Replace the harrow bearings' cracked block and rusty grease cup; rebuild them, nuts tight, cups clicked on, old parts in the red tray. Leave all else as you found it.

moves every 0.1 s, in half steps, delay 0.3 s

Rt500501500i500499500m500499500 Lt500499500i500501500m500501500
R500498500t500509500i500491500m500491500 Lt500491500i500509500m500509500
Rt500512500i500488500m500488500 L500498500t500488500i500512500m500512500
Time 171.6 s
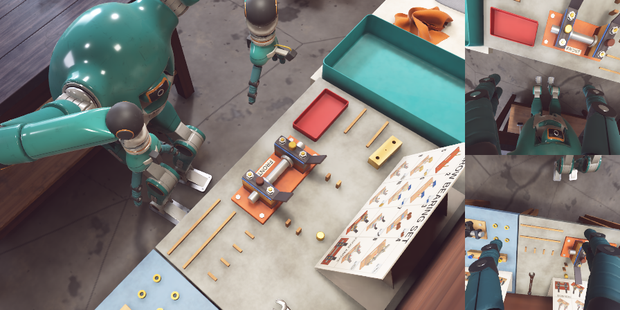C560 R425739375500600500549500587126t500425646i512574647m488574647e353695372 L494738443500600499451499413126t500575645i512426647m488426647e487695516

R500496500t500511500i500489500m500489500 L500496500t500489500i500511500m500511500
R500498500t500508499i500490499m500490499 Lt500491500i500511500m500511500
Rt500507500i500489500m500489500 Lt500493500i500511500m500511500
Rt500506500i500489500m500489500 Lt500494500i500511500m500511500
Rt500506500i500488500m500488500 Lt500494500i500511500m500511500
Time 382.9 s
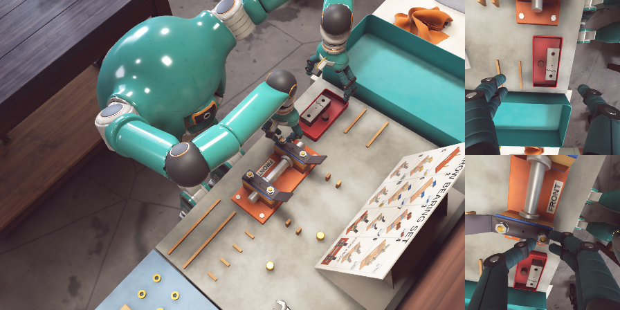C560 R502776422500600500402500518020t500481645i512518647m488517646e452711364 L537759452500600500425500567115t500566645i512435647m488435647e544714525

R499500503500382500500
R498500501500382500500
R500500500499382498500
R500502500499382498500e505518496
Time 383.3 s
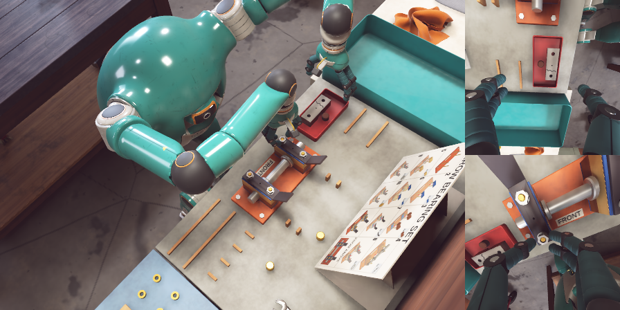C560 R502776422500600500424500436020t500481645i512518647m488517646e454717363 L537759452500600500425500567115t500566645i512435646m488435647e544714525

R498502501500382500500
R498500501500382500500
R497502499500382500500
R497500499502382499500
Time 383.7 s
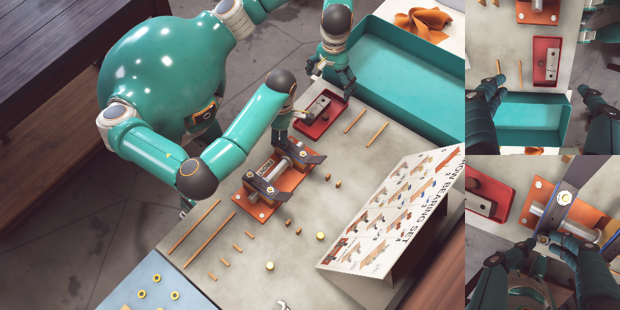C560 R502776422500600500502500400020t500481645i512518647m488517646e455722362 L537759452500600500425500567115t500566645i512435646m488435647e544713525

R498500501502382499500e504516499
R499500498499382498500
R499502498499384498500
R500506500500388500500
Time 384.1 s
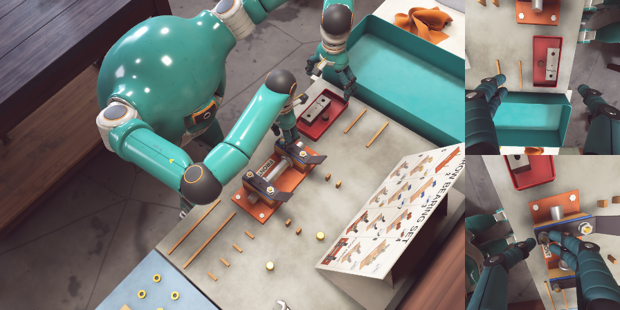C560 R501776422499600500578501438020t500481645i512518647m488517646e457727361 L537759452500600500425500567115t500566645i512435647m488435647e544713525

R499510498500402500500
R500506500502438499500
hold
hold
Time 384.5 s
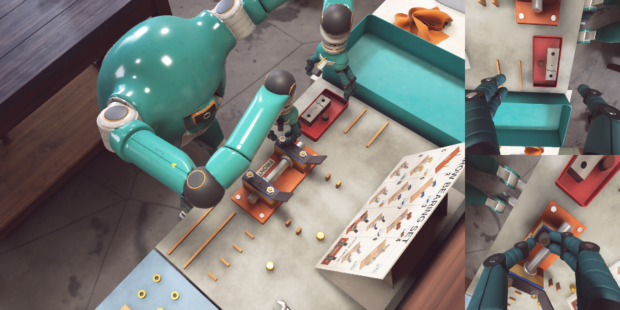C560 R501777422500600500599500516020t500481645i512518647m488517646e458731361 L537759452500600500425500567115t500566645i512435646m488435647e544713525

hold
R502502499t500505500i500494499m500495500
R502504499
R501504497t500505500i500494500
Rt500505500i500495500m500500499
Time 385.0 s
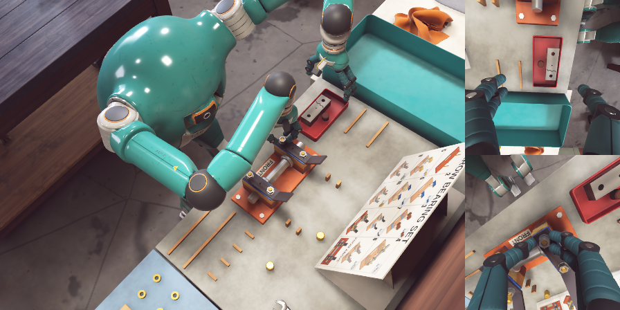C560 R501777422500600500594500534020t500481645i512518647m488517646e458732361 L537759452500600500425500567115t500566645i512435646m488435647e544713525

R500500500t500499500i500495500m500501500
R500500500498506501500t500503499i500498499m500497499
R500500500498544501500t500507497i500495497m500493498
R500500500500586500500e496482499
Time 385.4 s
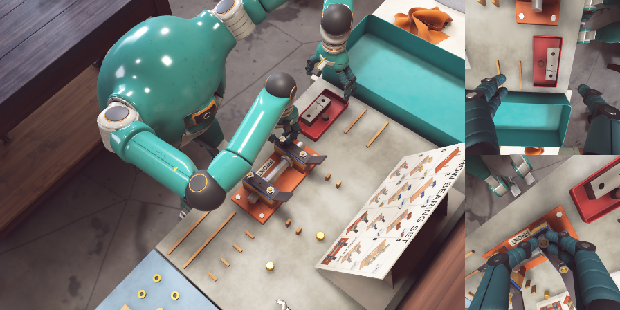C560 R501778421500600500594500534011t500486646i512512647m488514646e458733361 L537759452500600500425500567115t500566645i512435646m488435647e544713525

R501500502500606500500t500506497i500497498m500495498
R501500502500610500500t500507497i500496498m500496499
R502498499500610500500i500495498m500495498
R502498499500610500500t500508497i500494498m500494498
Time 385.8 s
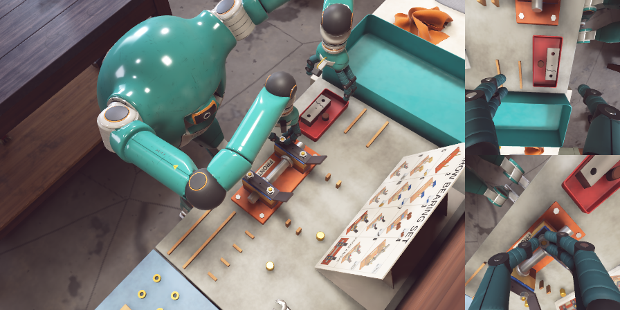C560 R501778422500600500600500492008t500487645i512511646m488512646e457730361 L537759452500600500425500567115t500566645i512435647m488435647e544714525

R502498499501610502500t500509496i500493498m500493498e495474504
R502498499501610502500m500494498
R502498499500610500500t500510496
R502498499498610501500m500494498
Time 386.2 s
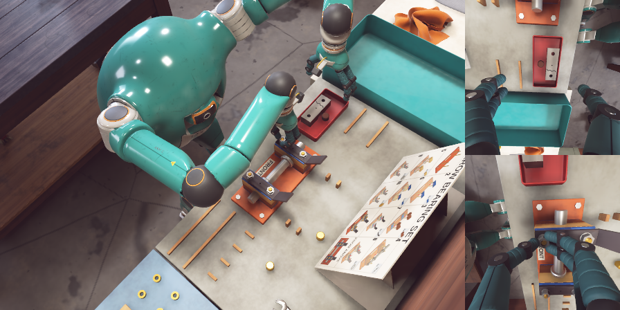C560 R502778422500600500562500422008t500487645i512511646m488512646e456726361 L537759452500600500425500567115t500566645i512435647m488435647e544714525

R500498500501610502500
R500498500500610500500
R499498498500610500500
R500498500501610502500e494474506
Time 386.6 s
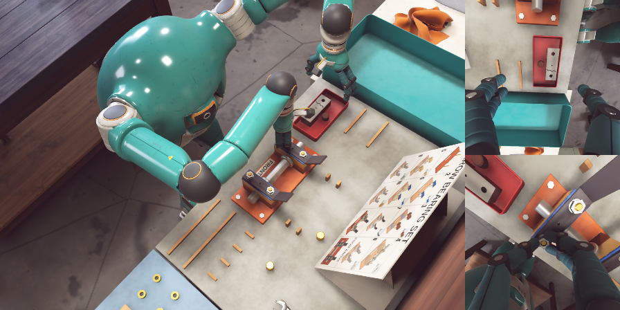C560 R502778422500600500486500401007t500487645i512510646m488511646e456722362 L537759452500600500425500567115t500566645i512435647m488435647e544714525

R500498500501610502500
R500498500501608502500
R500498500501610502500
R500498500500610500500
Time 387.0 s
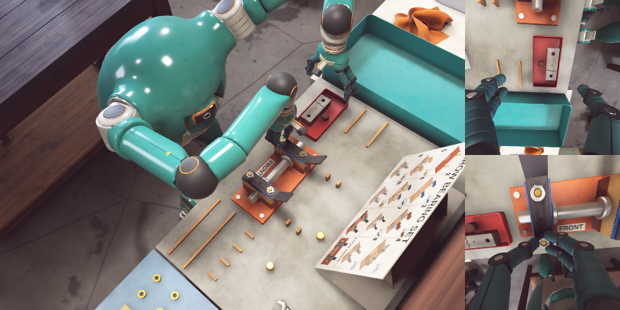C560 R502778422500600500418500443007t500487645i512511646m488511646e454717363 L537759452500600500425500567115t500566645i512435647m488435647e544714525

R500496500500610500500e491468509
R500496500501608502500
R500496500501610502500
R501496502501610502500
